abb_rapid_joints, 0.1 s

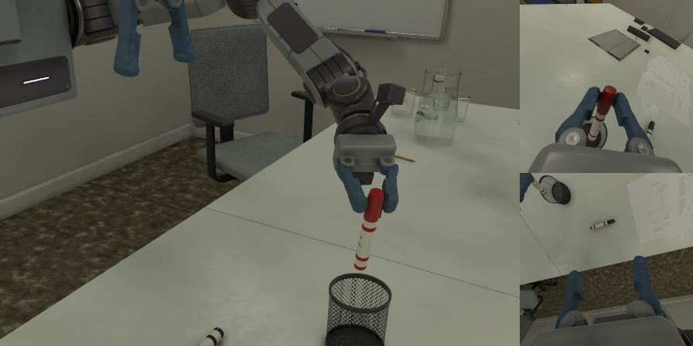R joints 154 -9 48 81 42 -70 7, 368 3 410, 0 0 -100, 0 -100 0, 72. L joints 107 31 23 73 -37 -20 -67, 561 149 241, 48 -78 -41, -85 -53 0, 19. Torso joints 498. Camera 719 -397 503, -46 80 -39, 86 50 1
T_ROB_R: MoveAbsJ [153.6,-9.5,48.0,80.7,41.8,-69.6,7.3], vmax, fine, tool0;
T_ROB_R: g_MoveTo 72.0;
T_ROB_L: MoveAbsJ [107.1,31.1,23.1,73.1,-36.9,-20.1,-66.5], vmax, fine, tool0;
T_ROB_L: g_MoveTo 18.5;
Set_torso [498.4];

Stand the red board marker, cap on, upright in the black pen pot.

T_ROB_L: MoveAbsJ [102.5,30.6,24.0,70.2,-38.5,-19.7,-67.5], vmax, fine, tool0;
T_ROB_L: g_MoveTo 0.3;
